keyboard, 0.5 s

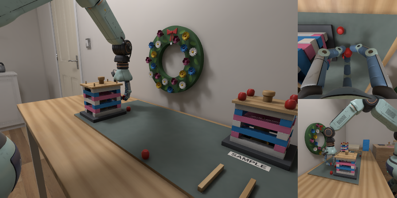R -131 213 841, 0 100 1, 97 0 25, 14, tips 0 -13 146, 14 8 146, -15 8 146. Base. Camera 283, 0 25 97, 100 -1 0

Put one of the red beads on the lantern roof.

> a26 r107 s12 x14
